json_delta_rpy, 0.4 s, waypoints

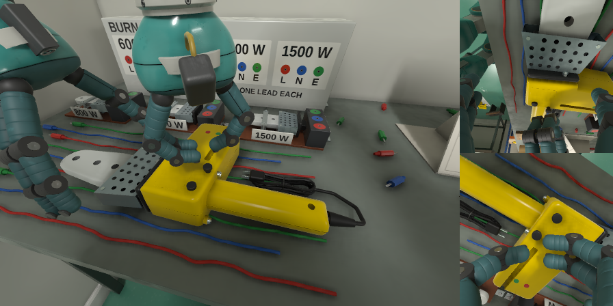R 358 94 97, 3 -4 -100, -53 84 -5, 14, tips 0 -16 129, 12 15 131, -12 15 131. L 320 197 111, 1 -42 -91, 100 4 -1, 126, tips 0 75 145, 12 -74 147, -12 -74 147. Base. Head 14 40. Camera 191 20 248, 75 18 -64, 23 -97 0

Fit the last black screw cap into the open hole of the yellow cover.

{"right": {"position": {"x": 0.6, "y": 0.1, "z": -31.8}, "rotation": {"roll": 0.0, "pitch": 0.0, "yaw": 0.1}, "thumb": {"thumb_x": 0.0, "thumb_y": -0.1, "thumb_z": -0.7}, "index": {"index_x": 0.0, "index_y": 0.2, "index_z": 0.2}, "middle": {"middle_x": 0.0, "middle_y": 0.1, "middle_z": 0.2}}, "left": {"position": {"x": 0.0, "y": -0.1, "z": 0.0}, "thumb": {"thumb_x": 0.0, "thumb_y": -1.0, "thumb_z": 0.6}, "index": {"index_x": 0.0, "index_y": -0.1, "index_z": 0.3}, "middle": {"middle_x": 0.0, "middle_y": -0.4, "middle_z": -0.1}}}
